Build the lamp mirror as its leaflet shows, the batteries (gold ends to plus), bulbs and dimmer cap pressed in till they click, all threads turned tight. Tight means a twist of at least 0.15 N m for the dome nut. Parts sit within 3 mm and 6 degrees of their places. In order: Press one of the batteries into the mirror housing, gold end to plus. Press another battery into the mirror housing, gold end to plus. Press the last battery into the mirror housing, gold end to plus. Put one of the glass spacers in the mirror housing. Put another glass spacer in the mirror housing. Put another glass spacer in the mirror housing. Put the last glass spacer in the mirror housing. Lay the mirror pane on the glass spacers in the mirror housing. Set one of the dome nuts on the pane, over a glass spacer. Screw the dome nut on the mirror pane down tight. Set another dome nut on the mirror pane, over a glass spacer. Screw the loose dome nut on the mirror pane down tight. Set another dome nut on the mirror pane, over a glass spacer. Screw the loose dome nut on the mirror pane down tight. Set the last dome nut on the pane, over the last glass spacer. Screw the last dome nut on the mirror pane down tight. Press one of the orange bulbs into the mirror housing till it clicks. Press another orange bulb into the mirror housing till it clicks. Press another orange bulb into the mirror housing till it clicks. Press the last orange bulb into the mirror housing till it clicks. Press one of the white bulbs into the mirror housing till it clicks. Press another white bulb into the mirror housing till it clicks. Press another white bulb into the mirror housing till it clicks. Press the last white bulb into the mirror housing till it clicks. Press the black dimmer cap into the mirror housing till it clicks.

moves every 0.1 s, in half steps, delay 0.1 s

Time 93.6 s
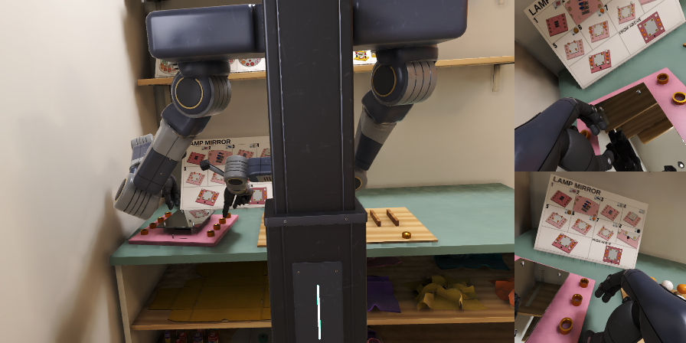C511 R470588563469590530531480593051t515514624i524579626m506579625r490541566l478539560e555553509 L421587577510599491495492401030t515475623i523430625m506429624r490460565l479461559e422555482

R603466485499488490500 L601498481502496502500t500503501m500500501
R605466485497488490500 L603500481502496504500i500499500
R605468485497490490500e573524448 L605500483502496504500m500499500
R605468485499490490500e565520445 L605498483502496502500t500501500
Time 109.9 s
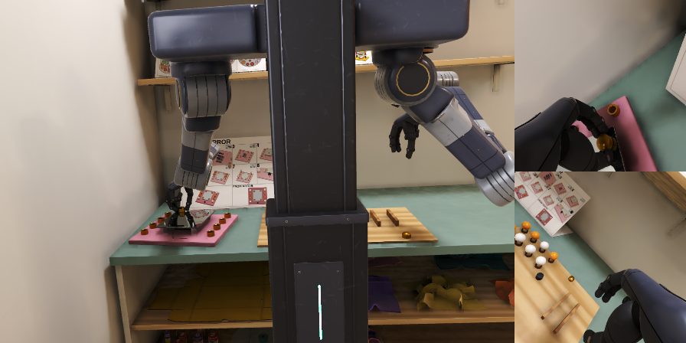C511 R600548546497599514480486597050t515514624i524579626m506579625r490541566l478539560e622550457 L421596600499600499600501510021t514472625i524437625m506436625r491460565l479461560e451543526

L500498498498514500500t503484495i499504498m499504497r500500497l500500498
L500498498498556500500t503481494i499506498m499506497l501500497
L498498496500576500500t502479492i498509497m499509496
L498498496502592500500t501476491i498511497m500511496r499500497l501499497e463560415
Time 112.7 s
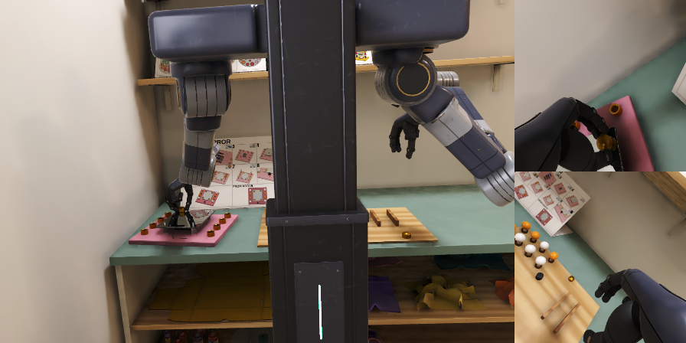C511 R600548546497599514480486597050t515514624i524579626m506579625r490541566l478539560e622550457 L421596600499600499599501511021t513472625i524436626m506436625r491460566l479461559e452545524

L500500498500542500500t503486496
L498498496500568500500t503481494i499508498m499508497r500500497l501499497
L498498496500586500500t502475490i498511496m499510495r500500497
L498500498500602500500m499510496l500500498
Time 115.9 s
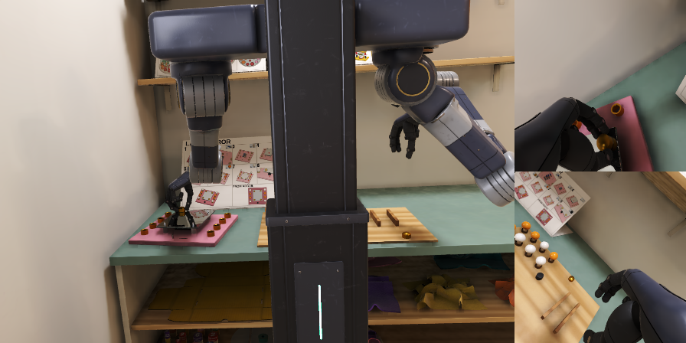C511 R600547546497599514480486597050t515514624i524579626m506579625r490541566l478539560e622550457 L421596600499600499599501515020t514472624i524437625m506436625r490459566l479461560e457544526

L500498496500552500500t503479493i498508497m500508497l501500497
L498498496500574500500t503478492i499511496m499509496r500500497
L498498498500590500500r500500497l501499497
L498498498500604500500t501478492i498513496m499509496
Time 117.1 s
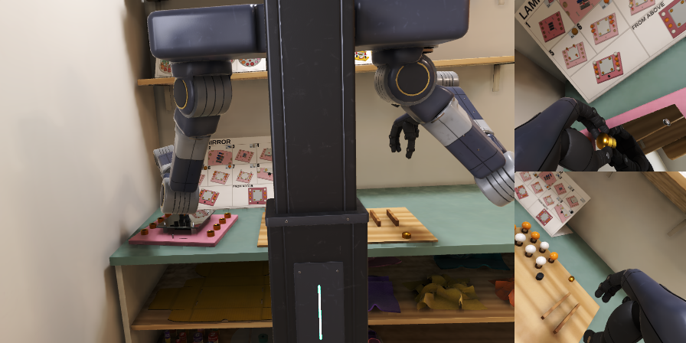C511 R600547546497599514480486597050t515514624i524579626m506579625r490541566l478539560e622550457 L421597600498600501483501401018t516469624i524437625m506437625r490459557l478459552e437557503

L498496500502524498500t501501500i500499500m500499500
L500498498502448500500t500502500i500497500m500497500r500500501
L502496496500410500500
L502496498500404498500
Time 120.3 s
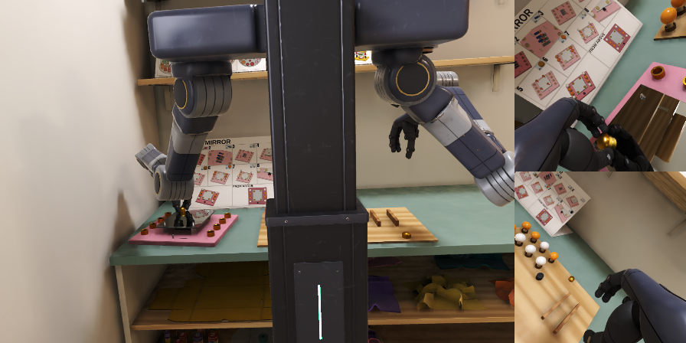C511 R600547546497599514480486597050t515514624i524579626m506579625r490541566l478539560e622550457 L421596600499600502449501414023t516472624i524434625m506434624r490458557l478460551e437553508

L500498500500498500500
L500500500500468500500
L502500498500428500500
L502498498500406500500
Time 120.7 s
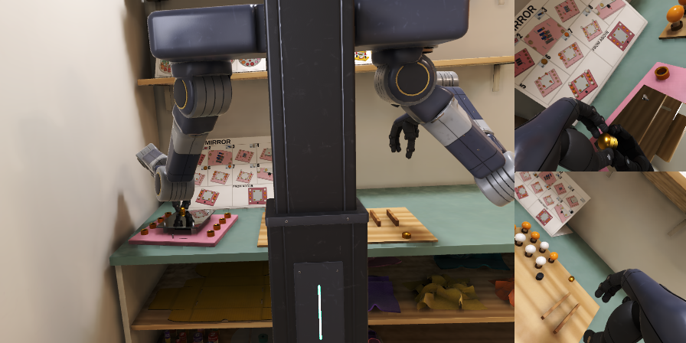C511 R600547546497599514480486597050t515514624i524579626m506579625r490541566l478539560e622550457 L421596600499600502458501409023t516472624i524434625m506435624r490458557l478460551e438555507

L502496498502402500500
L502496500502402500500t500501500r500501501l501500501e559520492
L500498500500402500500e572508515
L500500500500402500500
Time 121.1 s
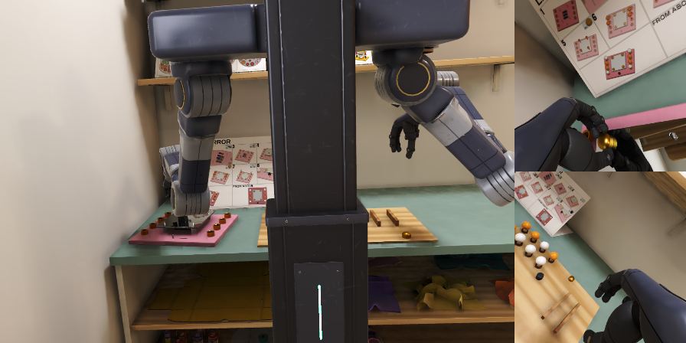C511 R600547546497599514480486597050t515514624i524579626m506579625r490541566l478539560e622550457 L421596600499600501528502404023t516472624i524434625m506435624r490458558l478460552e450562501

L502502498498402502500l500500501
L500500498498398502500m500499500r500500502l500500502
L498498500498394500500t499501500i500499500
L498496500498398500500t499500500m500499501r500501507l501501507
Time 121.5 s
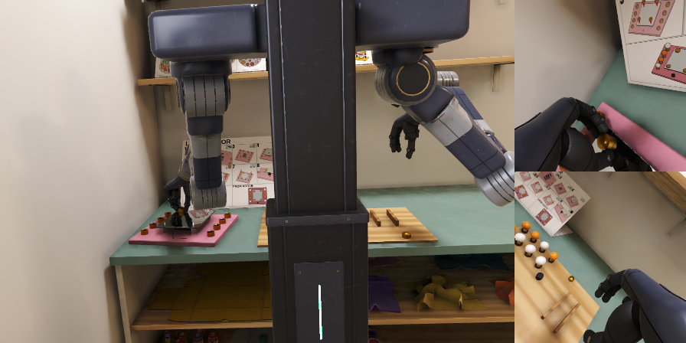C511 R600547546497599514480486597050t515514624i524579626m506579625r490541566l478539560e622550457 L421596600499600500586501449024t516473624i524434625m506435624r490459559l478460553e459559509

L500496498498412502500t500493499i499502500m500502500r500501505l501501505
L500498498498424502500t501483495i498508498m500507498r500500502l500500502
L500498498500450500500t502473490i498513496m500512495r500500497l500500497
L498498496500506500500t503473489i499512496m500511495l500500497
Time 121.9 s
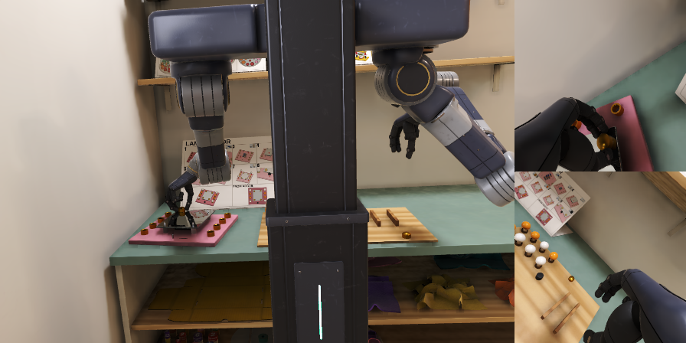C511 R600548546497599514480486597050t515514624i524579626m506579625r490541566l478539560e622550457 L421596600499600498598502519018t514470623i523437624m506436624r490460564l479460558e461542528

L498496496500552500500t504474490i499512496m499512495r500500497l501499498
L498496496500576500500m499511496r500500497l501499498
L498496498500592500500l501499498
L498496498500604500500t503475490m500510496r500500497l500500498
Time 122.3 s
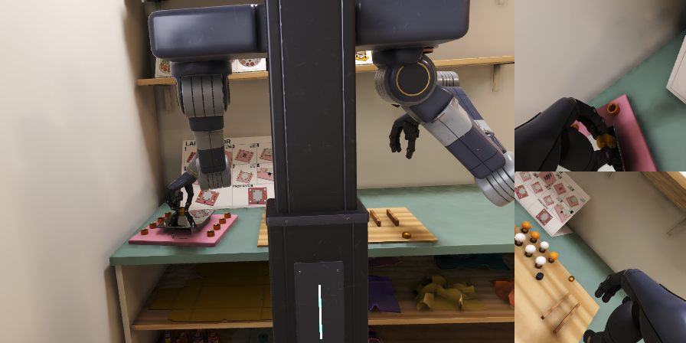C511 R600547546497599514480486597050t515514624i524579626m506579625r490541566l478539560e622550456 L422597600499600499599501489016t515468623i524437624m506438624r491460560l479460555e461552519

L498496498502608500500t503477491i498511497m500508496l500500498
L498496500502608502500t502478492i498510497r499499498l500500498e458528442
L498496500502608502500t502479493m500507497l500499498e429512455
L498496500502608500500t502480493i498509497e414496471
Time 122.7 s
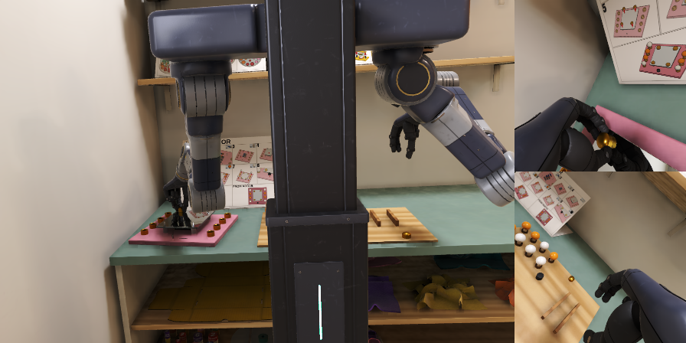C511 R600547546497599514480486597050t515514624i524579626m506579625r490541566l478539560e622550457 L421597600498600500554501416016t515469623i524437625m506438624r490459557l479459552e452562502

L498496500502604498500t502481493r500499499
L500496498502600498500t501487496i499506498m500505498
L500496500502600500500t500496499i500502499m500501499
L500496500502582500500t499501500i501500500m500499500r500501501
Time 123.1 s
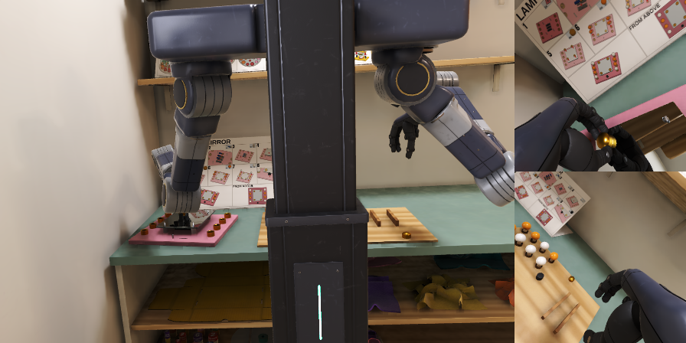C511 R600547546497599514480486597050t515514624i524579626m506579625r490541566l478539560e622550457 L421597600498600501489501401017t516469623i523436625m506438624r490459556l479459551e441559502

L500496498502508498500t499502500i500498500m500498500
L502496498502436498500i500498500m500498500
L504496498502406500500
L504496498500402500500
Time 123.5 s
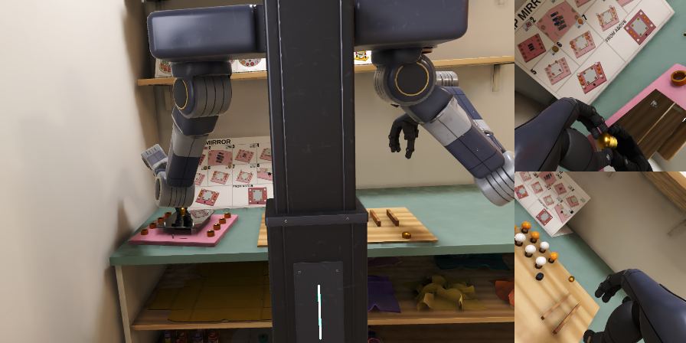C511 R600547546497599514480486597050t515514624i524579626m506579625r490541566l478539560e622550457 L421596600499600501478501402022t515472624i524435625m506436624r490460557l479459551e439558503

L500498500500398500500i500501500e563518503
L498498500500394502500e581506526
L500500500500392502500
L500500500500392502500t501500500
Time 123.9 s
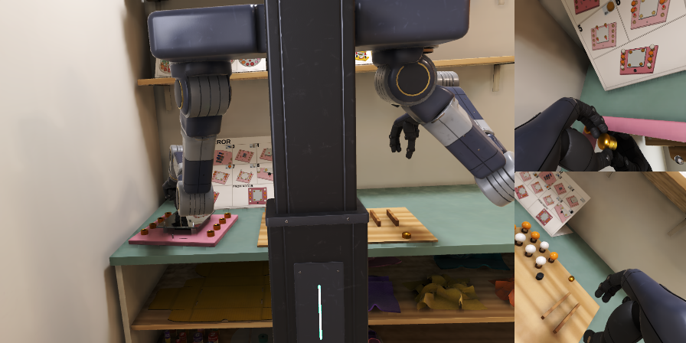C511 R600547546497599514480486597050t515514624i524579626m506579625r490541566l478539560e622550457 L421596600499600500552501415022t515472624i524435624m506435624r490460557l479459551e453562503

L498498498500392502500
L498496498500394502500t500501501i500501501m500502501r500500509l500502508
L500496498498406502500i500502501
L500498500498420500500i500500501m500500501l500502507
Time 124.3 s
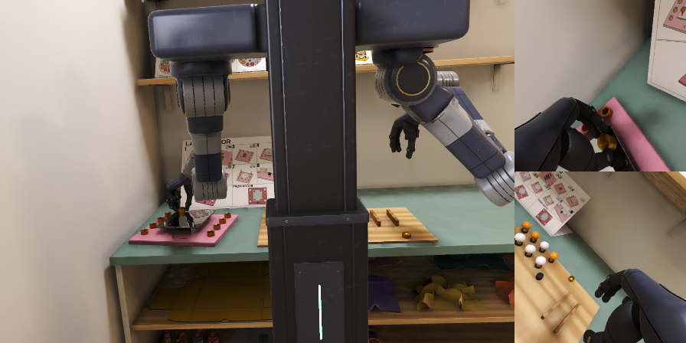C511 R600547546497599514480486597050t515514624i524579626m506579625r490541566l478539560e622550457 L421596600499600500599501487023t515473624i524435625m506436625r490460561l479460555e460551520

L500498498500434500500t501487497i499504499m500504498r500500501l500500502
L500498496500482500500t502477493i499509497m500509496r500500497l501500498
L500498496498538502500t502475491i499511496m500511495
L498498496500566502500t502482494i499509497m500509497r500500497
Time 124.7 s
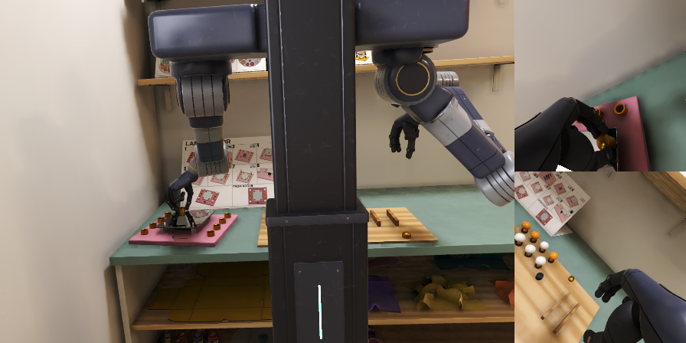C511 R600548546497599514480486597050t515514624i524579626m506579625r490541566l478539560e622550457 L421596600499600499598501519018t515469624i523437625m506437625r490460565l478461559e461543527

L498498496500584500500t500482494i498509497m500509497r500500497l501500498
L498498498500600500500t500480493i498510497m500510496l501500498
L498498498500606500500t499482494i498509497m500509497r500500497l500500498
L498498498502604500500t499483494m500508497r500500497l500500498
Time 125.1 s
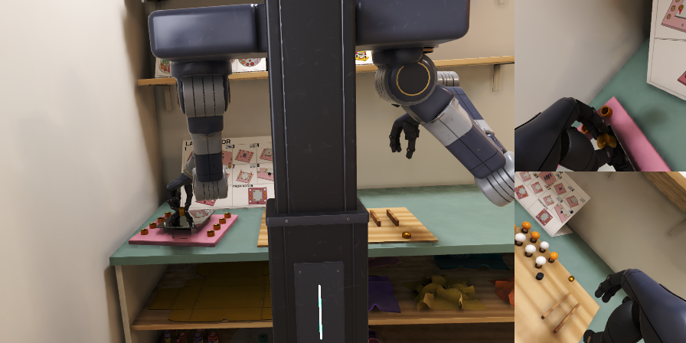C511 R600547546497599514480486597050t515514624i524579626m506579625r490541566l478539560e622550457 L421597600498600499587501450016t517469624i523437625m506438625r490460561l479461555e458560508

L498498498502600500500t498484495i499508498m500507497l500500498
L498496500502598500500t498485495r500499497l500499498e453506473
L500496500502598500500t498486496i499507498m500506498l500499498e434494485
L498498498502598500500t498487496i499506498
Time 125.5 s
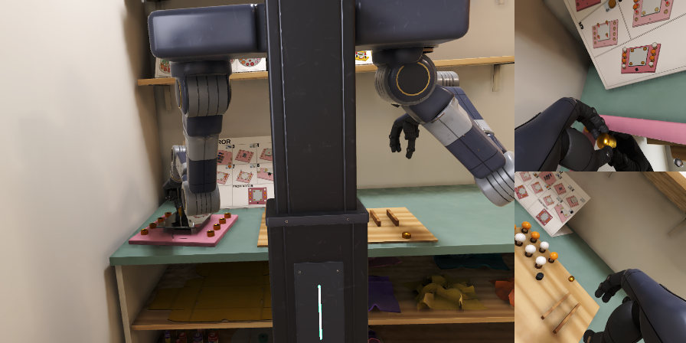C511 R600547546497599514480486597050t515514624i524579626m506579625r490541566l478539560e622550457 L421597600498600500538501407017t516469624i524437625m506438625r491460558l479460553e452562502

L498498498502598500500t499493498i499503499m500503499
L500498500500600498500t500499500i500501500m500501500r500501501l500501501
L500496500502582498500t500501500i500499500m500499500
L500496498502542498500t500502500i500497500m500497500
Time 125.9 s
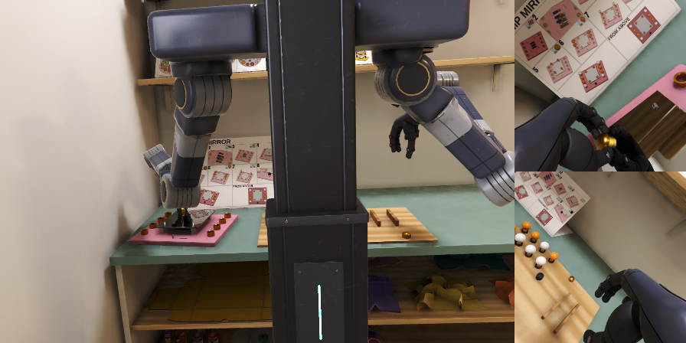C511 R600547546497599514480486597050t515514624i524579626m506579625r490541566l478539560e622550457 L421596600498600501465501406018t516470624i524437625m506437625r491459557l479460552e440556506

Lt499502500i500497500
hold
L500498498m500499500
L500500498500480500500m500499500r500500502l501500502
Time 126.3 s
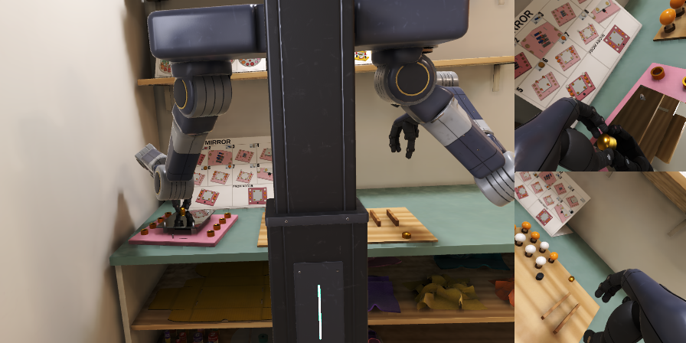C511 R600547546497599514480486597050t515514624i524579626m506579625r490541566l478539560e622550457 L421596600500600502448502415024t516473624i524434625m506435625r491460558l478461553e437553509

L500500500500442500500i500499500m500499500l501500503
L502498498500412500500t499501500m500499500r499499504l501501503
L502498498500404500500r499500503l500500502
L502498500500402500500r500499503l500500502e555524484
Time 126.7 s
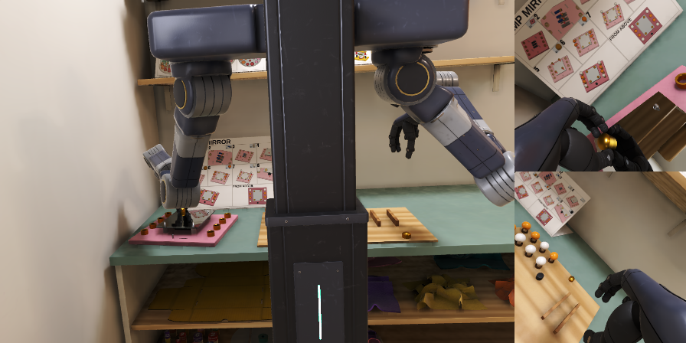C511 R600547546497599514480486597050t515514624i524579626m506579625r490541566l478539560e622550457 L421596600499600501493501400025t516473624i524433625m506433625r490460561l479461556e445560502

L500496500502402502500r500499503l500500502e569514507
L498498500500402502500r500500502e569502523
L500500498498402500500r500500502l500500502
L500500498500400500500r500500502
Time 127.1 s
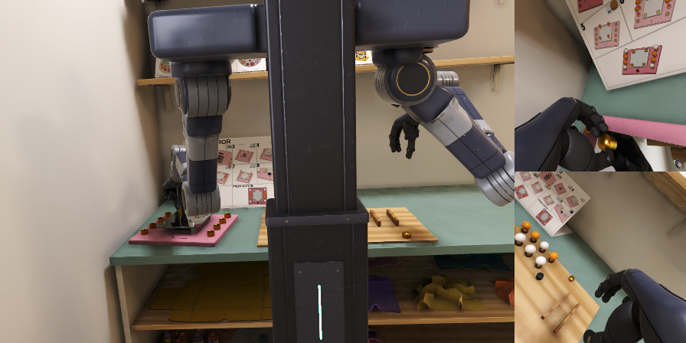C511 R600547546497599514480486597050t515514624i524579626m506579625r490541566l478539560e622550457 L421596600498600501555502416026t515474624i524433625m506433625r490459564l479461558e456562503

L498500498500394502500
L500498500498394502500t500495500i500504500m500504500r500500501
L500498500498406502500t500495499i500502500m500502500
L500498498498420500500t501486496i499506498m500506498r500500498l500500498
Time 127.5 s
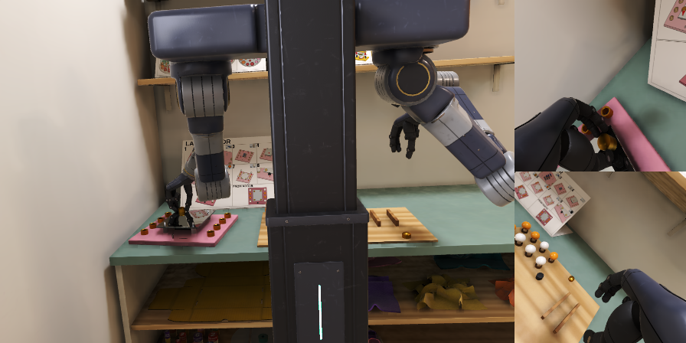C511 R600547546497599514480486597050t515514624i524579626m506579625r490541566l478539560e622550457 L421596600499600500598501479025t515473624i524433625m506434625r490459566l479461559e462554516

L500498498498434500500t503477492i498510497m500509496r500500497l501500497
L498498498500482500500t504473490i498511496m500511495
L498496496500538500500i498512496m499512495r500500497l501499497
L498496496500568500500t504474490i499512496m499512495r500500497
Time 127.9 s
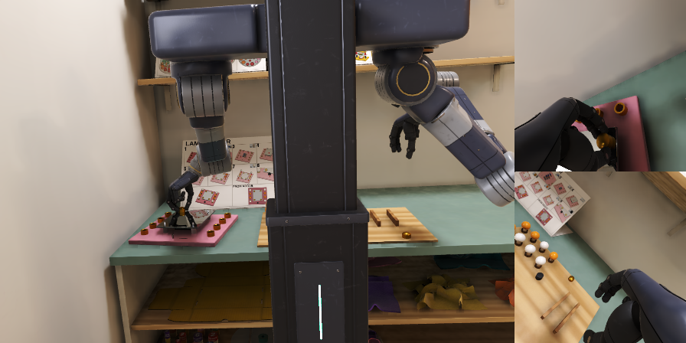C511 R600548546497599514480486597050t515514624i524579626m506579625r490541566l478539560e622550457 L422597600499600499598501520017t514469623i523437625m506437624r490460563l479461557e462543528

L498496498500586500500l500500498
L498498498500600502500t503476491i499511497m500510496r500500497l500500498
L498498498500608502500t502478492i498510497m500509496l500500498
L496496498500608502500t502480493i498508497m500508497r500499497l500499498e464532439
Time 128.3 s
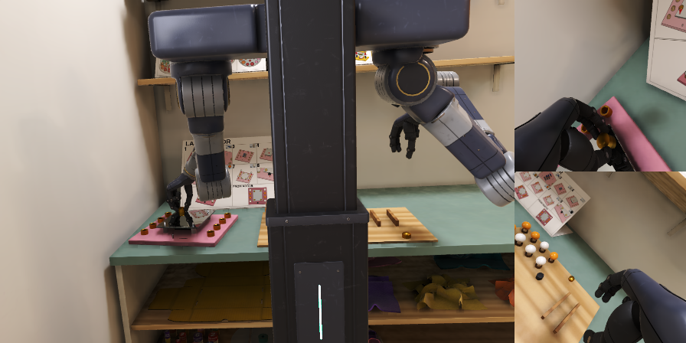C511 R600547546497599514480486597050t515514624i524579626m506579625r490541566l478539560e622550457 L422597600498600499591501459016t515469624i524438625m506438624r490460560l479460554e461557512

L496496500502606500500t501482494i498508497m500507497l500499498e436518450
L498496500502608500500t501484495i499507498m500506498r500499498e416502463
L498496500502606500500t500484495l500499499e420488480
L498498500502602500500t500485496m500505498
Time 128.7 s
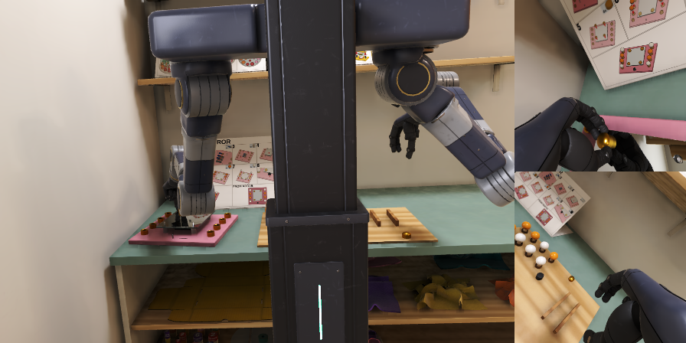C511 R600547546497599514480486597050t515514624i524579626m506579625r490541566l478539560e622550457 L421597599498600500524501403017t515469624i523436625m506437625r490459557l479459552e445561500

L500498500502600498500t500493498i500503499m500502499
L502496500502598498500t500501500i499500500m500499500r500500501l500501500
L502496500504540498500t499502500i500498500m500498500
L500496498502460500500t498502500i500498500m500497500
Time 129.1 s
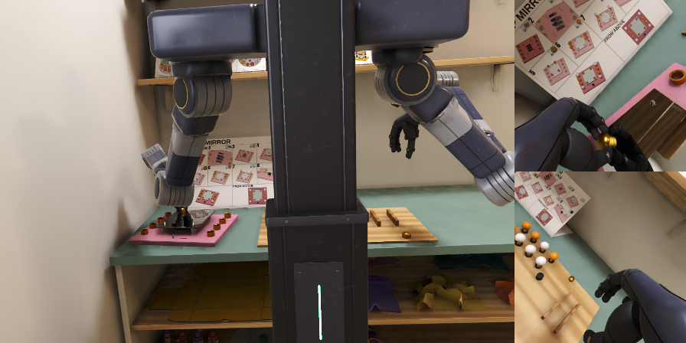C511 R600547546497599514480486597050t515514624i524579626m506579625r490541566l478539560e622550457 L421596600499600502457501410020t517471624i523436625m506437625r491459557l478459551e436554505

L500496496500414500500
L502496498502402500500
L502498500502400500500i500501500e562524494
L500498502500396500500t500501500i500501500r500501502l501500502e578512518
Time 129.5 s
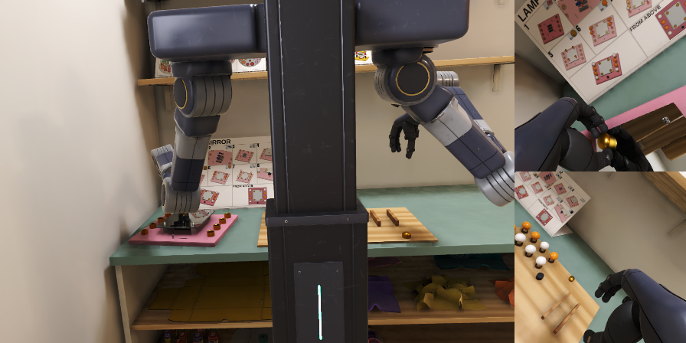C511 R600547546497599514480486597050t515514624i524579626m506579625r490541566l478539560e622550457 L421596600499600501508501400023t515472624i523434625m506434625r491459558l478460551e443560500

L500498500500392500500e578498536
L500500498500392502500
L500498498498392502500l500500501
L498498498500390502500m501499500r500500504l500501504
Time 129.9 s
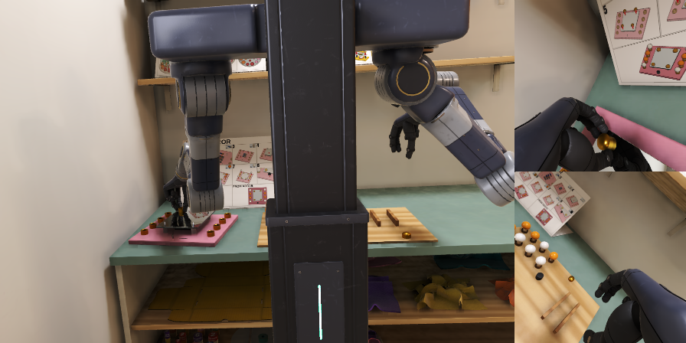C511 R600547546497599514480486597050t515514624i524579626m506579625r490541566l478539560e622550457 L421596600499600500576501435023t515473624i523435625m506434625r491460560l479460553e458561506

L498496498500398502500t500499500r499500506l500501506
L500496498498414502500t501491498i500503499m500503499r499500504l500501504
L500498500498426502500t502481495i499508498m500508498r500499499l500499500
L498498498t503472490i498513496m499513495r500500497l501500497
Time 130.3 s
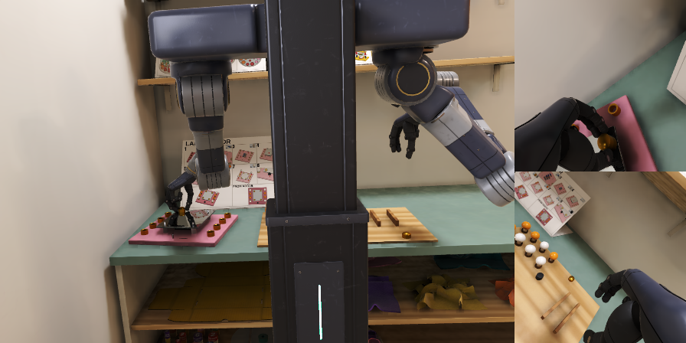C511 R600547546497599514480486597050t515514624i524579626m506579625r490541566l478539560e622550457 L421596600499600499600501504022t515472624i523435625m506434625r490460565l479461558e461548523

L498496496500518500500r500500497l501499497
L498496496500558500500t506474490i498513496m500512495r500500497l501499498
L498496496502578500500l500499498
L496498498502594500500t502475490m500510496r500500497l500500498
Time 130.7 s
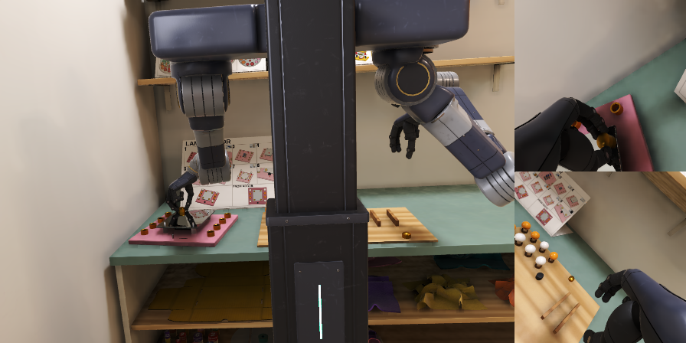C511 R600548546497599514480486597050t515514624i524579626m506579625r490541566l478539560e622550457 L422597600499600498600501501016t516468624i523437625m505438624r490459561l479460555e461549522

L498498500500604502500t499476491m500509497r500499497l500500498
L498496500500604502500t497480493i499511497m500506498l500499498
L498496500502602500500t495486496i499508498m500503499r500499498l500499498e467524449
L500496500502600500500t494490497i499506498m500502499r500499498
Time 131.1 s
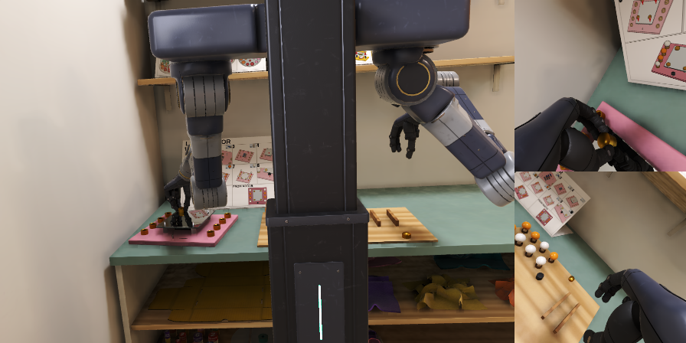C511 R600547546497599514480486597050t515514624i524579626m506579625r490541566l478539560e622550457 L421597599498600499568501426016t519468624i523437625m506438624r490458558l479459552e456562504

L500496500502600500500t493491497m500502499l500499499e442500480
L498498498502598500500i500505498r499499499
L494498497502598500500t495493498i500503500
L496498498500598498500t499497499i500501500m500501499r500500501
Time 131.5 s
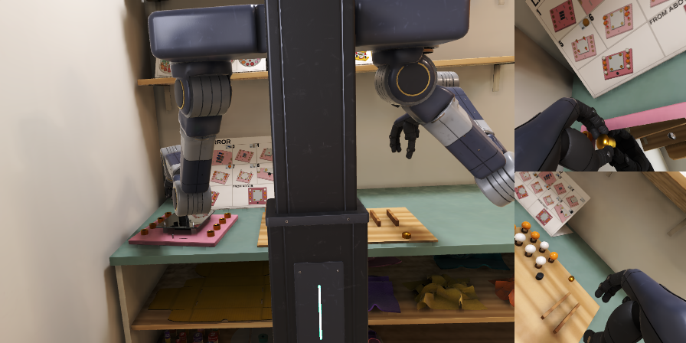C511 R600547546497599514480486597050t515514624i524579626m506579625r490541566l478539560e622550457 L422597600498600501500501400016t518469624i523438624m506436625r490458556l478458551e445560503

L494496499502592498500t501501500i500498500m500499500r501500500l500501500
L494496499502558498500t500502500i500497500m500498500
Lt499502500i500497500m500497500
L500498498500504500500t499501500m500498500
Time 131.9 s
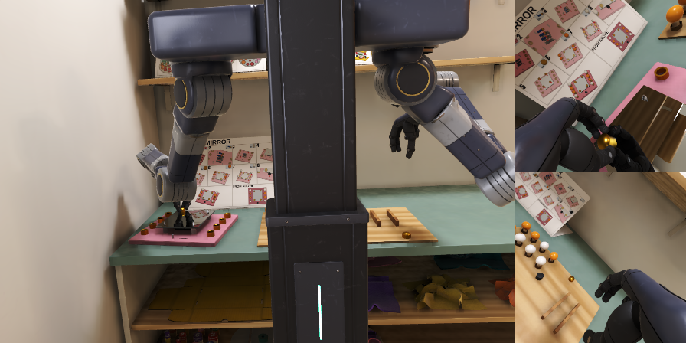C511 R600547546497599514480486597050t515514624i524579626m506579625r490541566l478539560e622550457 L421596600499600503450502413021t520471624i524436625m506436625r491458556l478459551e438553509

L502498498i499499500
hold
hold
hold
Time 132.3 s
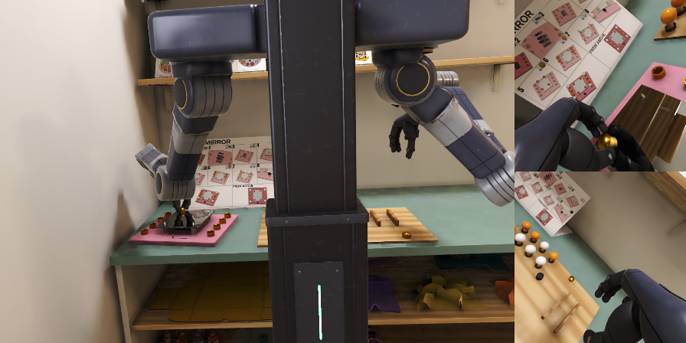C511 R600547546497599514480486597050t515514624i524579626m506579625r490541566l478539560e622550457 L421596600499600503448502414024t519472624i523434625m506434625r491458556l478459551e437553509

L500500498498458498500
L500500498498416498500
L504498496500404500500
L504498498502408502500t496497500i501503500m500503500r499502510l501502509
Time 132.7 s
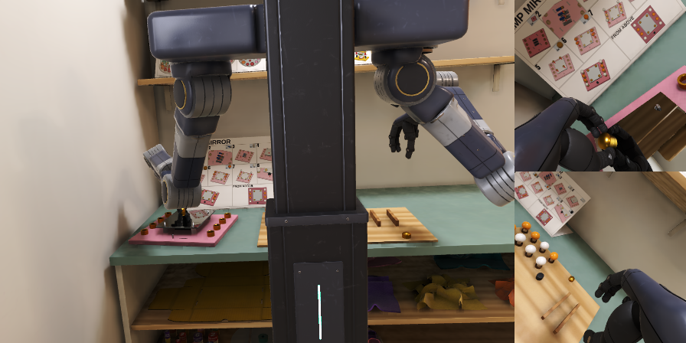C511 R600547546497599514480486597050t515514624i524579626m506579625r490541566l478539560e622550457 L421596600499600501486501401024t519472624i523434625m506434625r491458556l478459551e442558505

L500498500502434502500t496496500i501504500
L500498500500464500500t497499500i501501500m500501500
L498500498500484500500t500490497i500503499m500503499r500500501l500500501
L498500498t502479493i499507498m500508497r500500497l500500497
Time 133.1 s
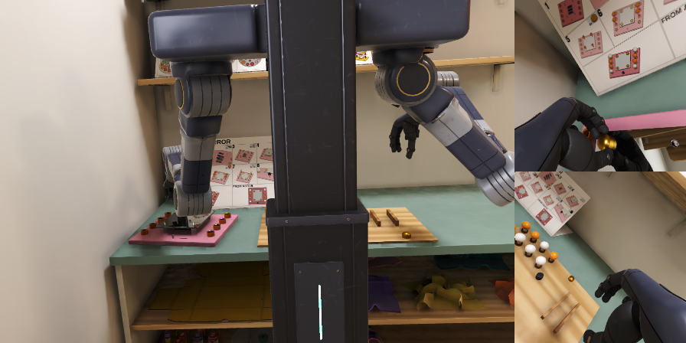C511 R600547546497599514480486597050t515514624i524579626m506579625r490541566l478539560e622550457 L421596600499600501527502404021t516472625i524436625m506435625r490460566l479461560e449562501

Lt503472489i498512496m500511495l501500497
Lr500500497
Lt503473489i498514495m500512495r500500497l501499498
L498496500500504500500l501499498
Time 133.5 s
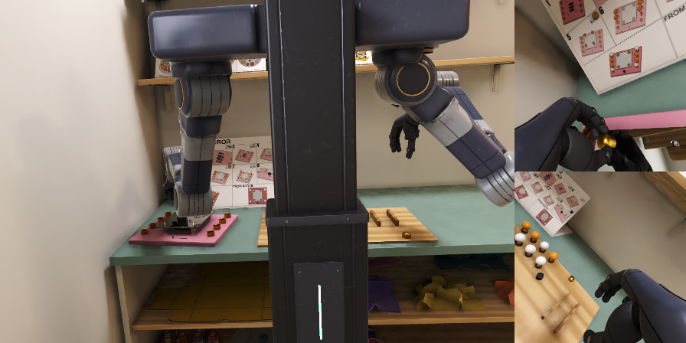C511 R600547546497599514480486597050t515514624i524579626m506579625r490541566l478539560e622550457 L421597600498600501528502404016t516468624i524437625m506437624r490460562l479461557e450562501

L498496500500532500500r500500497l500500498
L500496500500562500500r500499497l500500498
L500496500502574500500
L502496500502574500500t498473489r500499497l500499498
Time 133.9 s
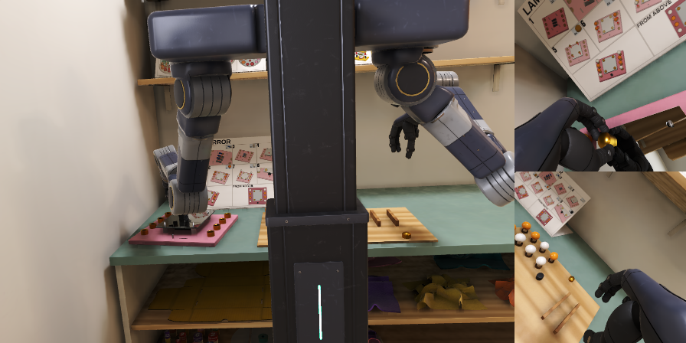C511 R600547546497599514480486597050t515514624i524579626m506579625r490541566l478539560e622550457 L421597600499600501498501400015t521468624i524437625m506439624r490459559l479460554e446561502

L506496497500572500500m500508496l500499498
L506494497500566500500t492474490m500507497r500499498
L508494497500542500500
Lt489475490i498516495r499499499l500499499
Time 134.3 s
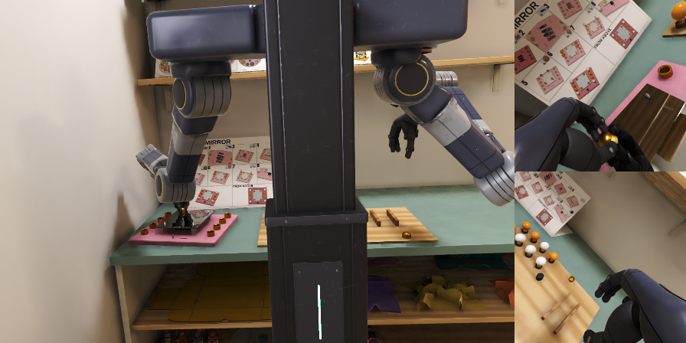C511 R600547547497599514480486597050t515514624i524579626m506579625r490541566l478539560e622550457 L420597600499600502451502413013t526467623i524436625m505442623r490458557l478459552e438554508

L508494495500504498500
Lt487476490r500499499
hold
L502496498500500500500t486476490r500499500
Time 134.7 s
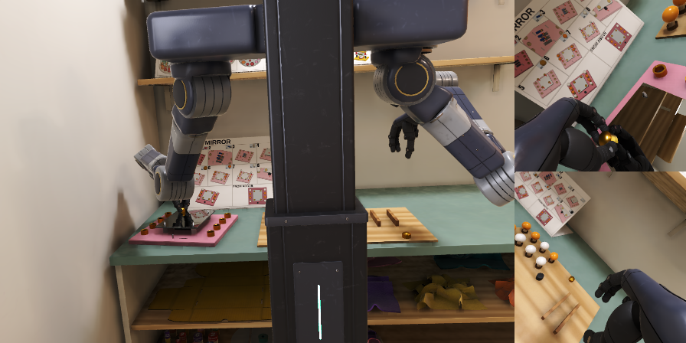C511 R600547546497599514480486597050t515514624i524579626m506579625r490541566l478539560e622550457 L420597600499600503449502414013t526466623i524436625m505442624r490457556l478458551e437553509

hold
Lt485475489
hold
Lt484475489m501506497
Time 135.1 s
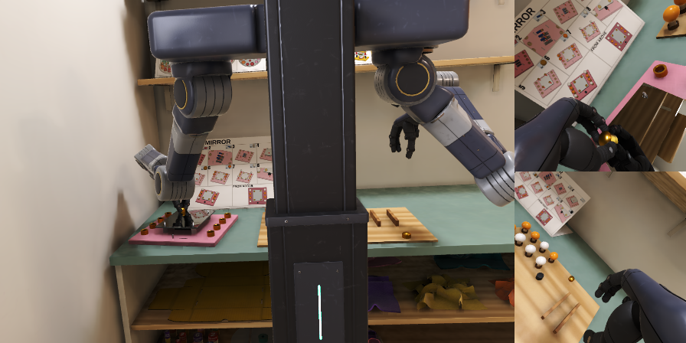C511 R600547546497599514480486597050t515514624i524579626m506579625r490541566l478539560e622550457 L420597600499600503450502414013t525467623i524436625m505441624r490457556l478458551e437553509

L500498498500500500500
Lt483475489
hold
hold
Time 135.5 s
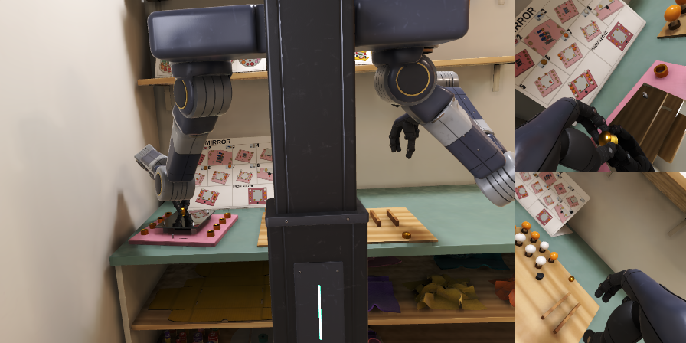C511 R600547546497599514480486597050t515514624i524579626m506579625r490541566l478539560e622550457 L420597600499600503450502413014t523467624i525436625m505441624r490457556l478458551e437553509

L504496498500506500500t494485495i498509497m501504498
L508494497498510500500t499497500i500502500m500501500
L508496497498506498500t501501500i500499500m500499500
L508496497500494498500t500502500i500498500m500497500
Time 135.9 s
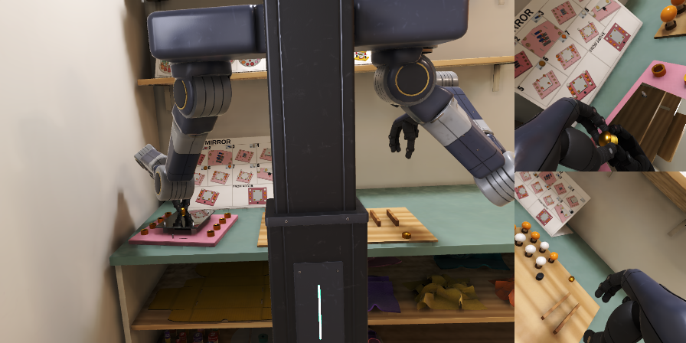C511 R600547547497599514480486597050t515514624i524579626m506579625r490541566l478539560e622550457 L420596600499600502448502415016t524468624i525435626m505440624r490457556l478458551e437553509

L504498496500456500500t500502499i500496500m500496500
L502498498500420500500t500502499
L502500498500404500500i500499500
L500498498500408500500t491498501i499506500m501501501r500503510l501503509
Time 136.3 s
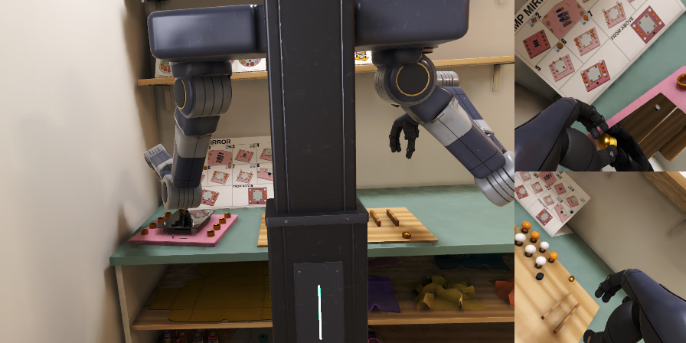C511 R600547546497599514480486597050t515514624i524579626m506579625r490541566l478539560e622550457 L421596600499600502486502401023t524471624i525432626m505436624r490457556l478458551e442558504

L500498498502434500500t492491498i498506498m501503499r500503509l501503508
L500500498502464500500t495481494i498510497m500508497r500501505l501501504
L498500498500484502500t501473489i498512495m500513494r500499497l501499498
Lr500500497
